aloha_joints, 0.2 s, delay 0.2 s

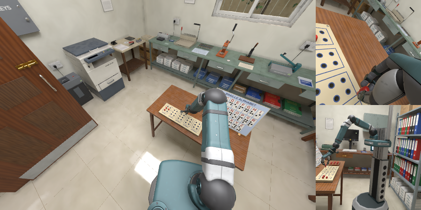R joints -3 64 92 -13 0, 671 44 94, 0 0 -100, 100 5 0, 8, tips 15 34 124, 21 57 125, 4 57 125. Torso joints 795. Base. Camera 15 190 962, 62 14 -78, 22 -98 0
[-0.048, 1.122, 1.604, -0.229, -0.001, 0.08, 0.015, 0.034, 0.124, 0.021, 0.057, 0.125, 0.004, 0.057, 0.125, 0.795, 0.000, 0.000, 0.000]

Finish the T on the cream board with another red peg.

[-0.183, 1.213, 1.365, -0.083, -0.001, 0.00, 0.015, 0.044, 0.121, 0.020, 0.050, 0.123, 0.004, 0.054, 0.124, 0.795, 0.000, 0.000, -0.001]
